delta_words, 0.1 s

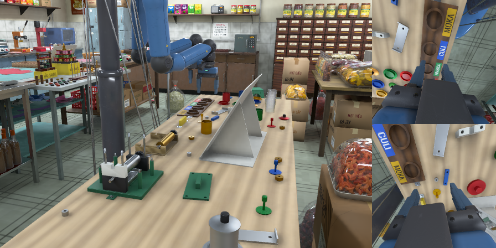R 113 310 1680, -1 100 1, 96 1 -28, 80. L 54 287 1847, 0 100 1, -96 0 29, 43. Base. Camera 1273, 0 28 96, 100 -1 0

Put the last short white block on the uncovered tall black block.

R right 43 down 15 away 20 tipaway 0 L near 1 tipaway 0
